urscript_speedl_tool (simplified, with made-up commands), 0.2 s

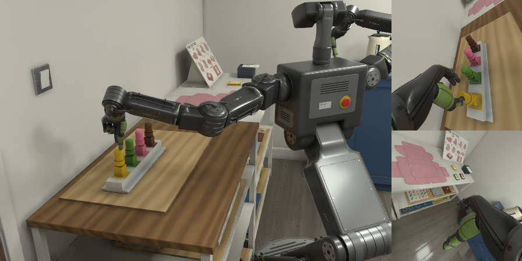R 612 393 1925, 0 100 0, -34 0 94, 96, tips 15 -12 123, 21 106 124, 4 106 125, -13 107 122, -28 104 102. L -274 539 1286, -6 100 5, 25 7 -97, 38, tips 14 -21 124, 24 -74 125, 6 -73 125, -10 -42 58, -22 -41 53. Base. Camera 707, -1 36 93, 100 3 0

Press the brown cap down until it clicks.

right: speedl(in_tool([-0.002, 0.000, 0.000, 0.00, 0.00, 0.00]), a=5)
right: rq_move(0)
right: set_thumb([0.000, 0.000, 0.000])
right: set_index([0.000, 0.000, 0.000])
right: set_middle([0.000, 0.000, 0.000])
right: set_ring([0.000, 0.000, 0.000])
right: set_little([0.000, 0.000, 0.000])
left: speedl(in_tool([0.100, -0.175, -0.068, -0.02, 0.01, -0.16]), a=5)
left: rq_move(152)
left: set_thumb([0.005, -0.003, 0.000])
left: set_index([0.000, 0.000, 0.000])
left: set_middle([0.000, 0.000, 0.000])
left: set_ring([0.000, 0.002, 0.012])
left: set_little([-0.001, 0.002, 0.016])
set_base([0.000, 0.000, 0.00])
